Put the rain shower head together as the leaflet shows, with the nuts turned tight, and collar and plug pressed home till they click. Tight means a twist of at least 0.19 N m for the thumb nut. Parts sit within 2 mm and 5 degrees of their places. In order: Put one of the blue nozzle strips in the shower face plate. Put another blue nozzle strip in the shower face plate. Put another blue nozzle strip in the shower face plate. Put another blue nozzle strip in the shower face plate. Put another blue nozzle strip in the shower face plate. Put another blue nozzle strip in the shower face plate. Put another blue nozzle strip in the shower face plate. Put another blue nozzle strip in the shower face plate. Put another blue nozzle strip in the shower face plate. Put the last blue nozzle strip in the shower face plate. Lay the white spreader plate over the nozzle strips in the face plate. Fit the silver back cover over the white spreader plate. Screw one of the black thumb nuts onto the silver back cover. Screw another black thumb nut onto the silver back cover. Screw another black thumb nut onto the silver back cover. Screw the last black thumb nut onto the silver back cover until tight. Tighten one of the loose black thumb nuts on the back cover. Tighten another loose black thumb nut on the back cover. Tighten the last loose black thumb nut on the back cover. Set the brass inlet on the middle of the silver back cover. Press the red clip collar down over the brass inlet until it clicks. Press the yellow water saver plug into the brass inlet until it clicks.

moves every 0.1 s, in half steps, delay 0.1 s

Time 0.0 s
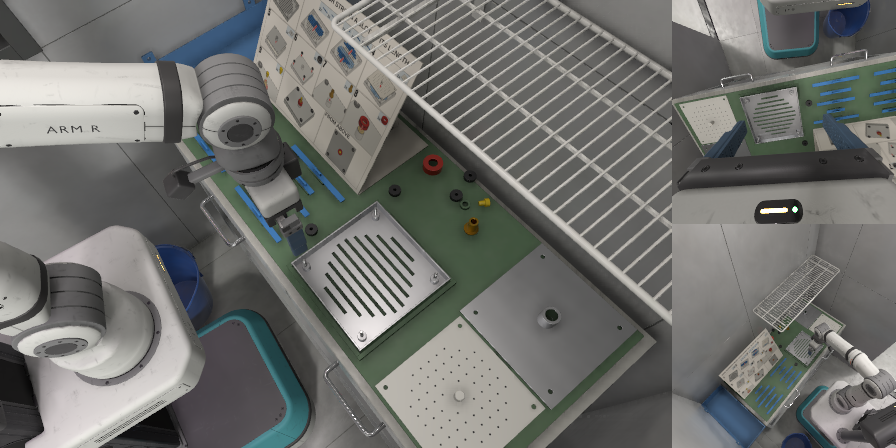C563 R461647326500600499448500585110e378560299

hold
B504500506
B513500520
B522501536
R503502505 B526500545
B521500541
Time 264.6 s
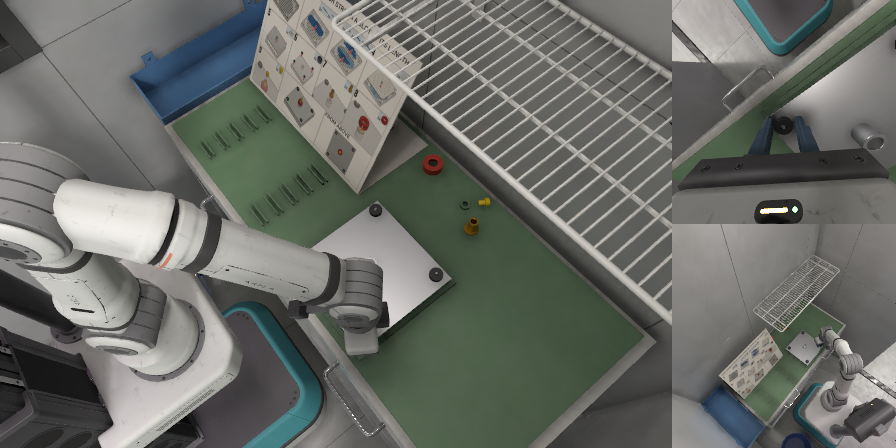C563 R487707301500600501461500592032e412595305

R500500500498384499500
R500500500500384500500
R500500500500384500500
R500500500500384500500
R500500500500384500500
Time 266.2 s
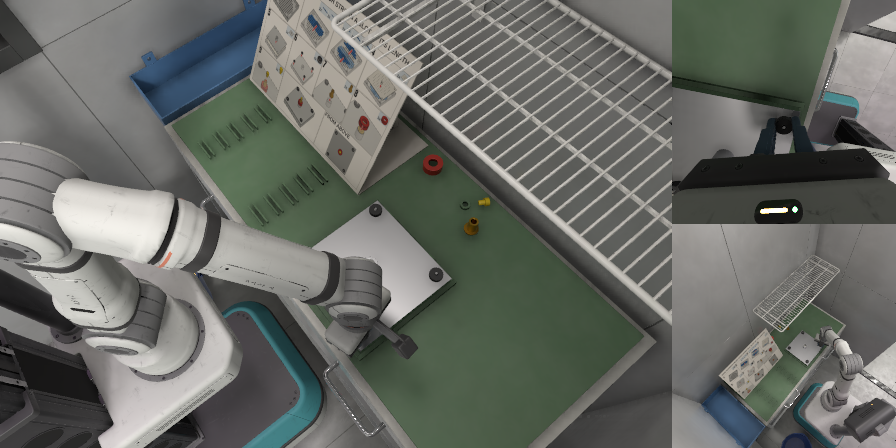C563 R487707301500600500439500420022e413595305

R500500500500604500500
R500500500500614500500
R500500500500616500500
R500500500500616500500
R500500500500616500500
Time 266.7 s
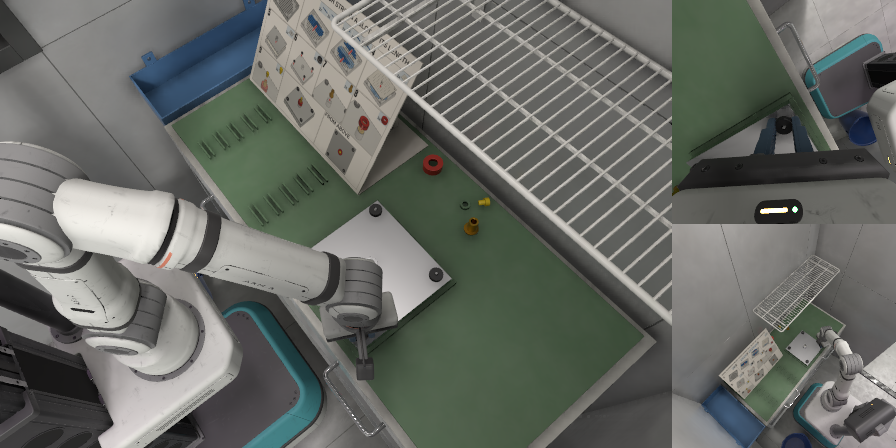C563 R487707301500600500401500513022e413595305

R500500500500616500500
R500500500500616500500
R500500500502616501500
R498500499502616501500
R498500499502616501500
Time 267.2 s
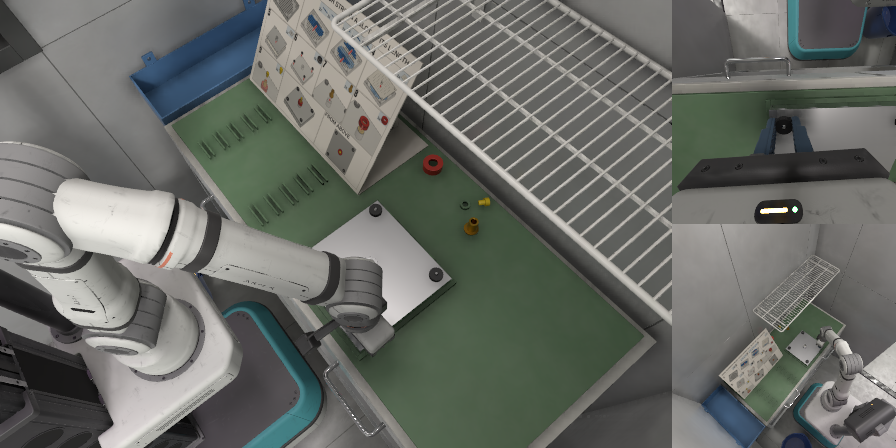C563 R487708300500600500453500588022e413595305

R498500499502616501500
R498500499502616501500
R498500499502616501500
R500500500502616501500
R500500500502616501500
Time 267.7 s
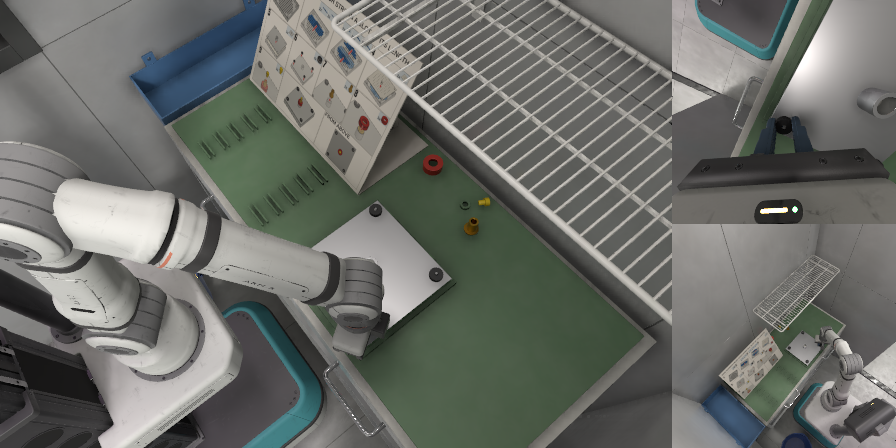C563 R487708300500600500554500584022e413595305

R500500500502616501500
R500500500502616501500
R500500500502616501500
R500500500500616500500
R500500500500616500500
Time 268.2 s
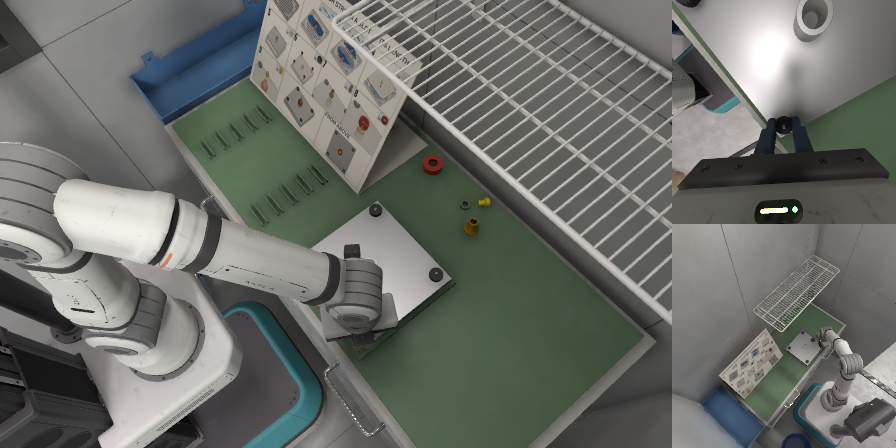C563 R487708300500600500600500495022e413595305

R500500500500616500500
R500500500500616500500
R500500500500616500500
R500500500502616501500
R500500500502592501500
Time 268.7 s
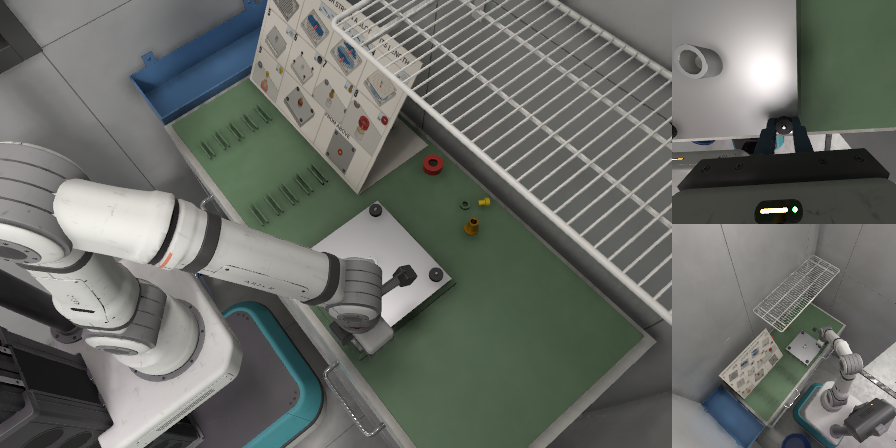C563 R487708300500600500545500410022e413595305

R500500500500546500500
R500500500500512500500
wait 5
R500502500
hold
hold
R500502500500500500510
hold
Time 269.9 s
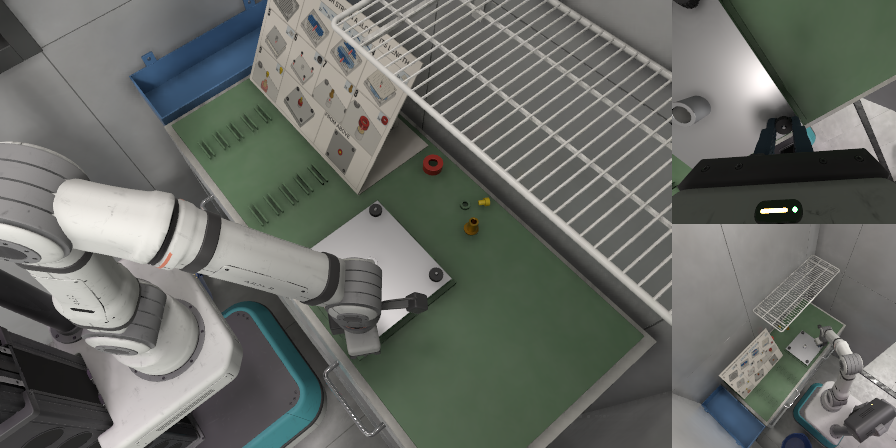C563 R487708300500600500515500401022e413595305

hold
hold
R500498500500474500500
R500500500500430500500
R500500500500396500500
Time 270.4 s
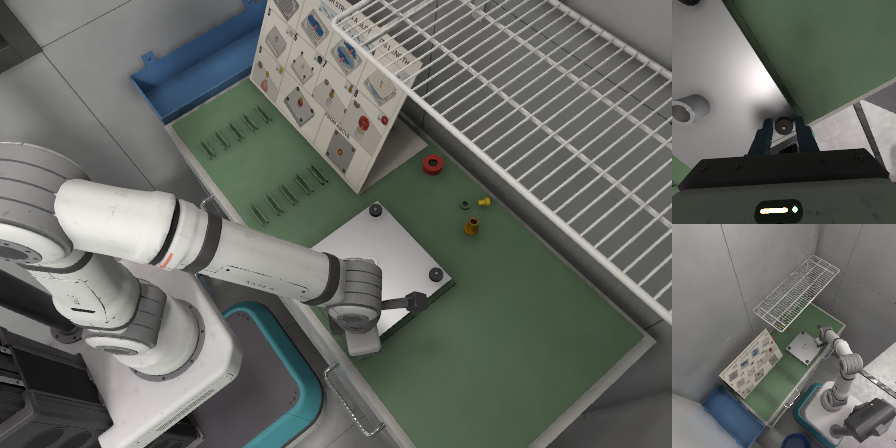C563 R487708300500600500528500404032e413595305

R500500500500384500500
R500498500500382500500
R500500500500382500500
R500500500500382500500
R500500500500384500500
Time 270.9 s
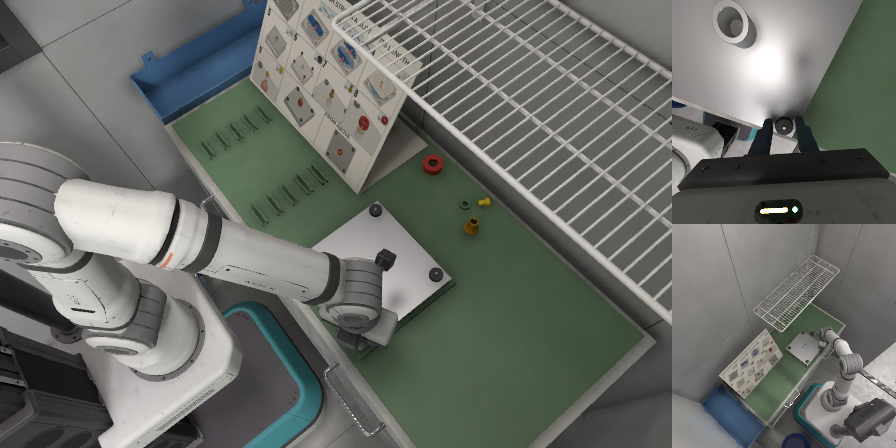C563 R487708300500600500597500477032e413595305

R500500500500384500500
R500500500500382500500
R500500500500382500500
R500500500500382500500
R500500500500382500500
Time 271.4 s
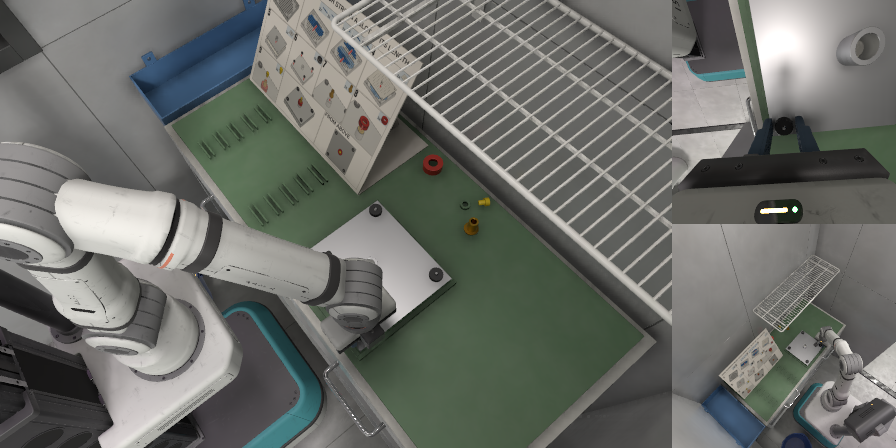C563 R487708300500600500567500574032e413595305

R500500500500382500500
R500498500500384500500
R500498500500384500500
R500500500500382500500
R500500500500382500500
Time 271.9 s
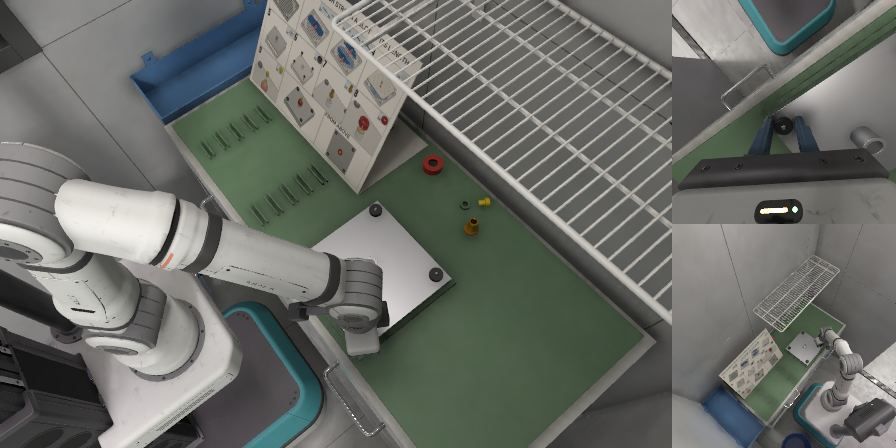C563 R487708301500600500457500590032e413595305

R500500500501382498500
R500500500501382498500
R500500500498382499500
R500500500498384499500
R500500500500408500494
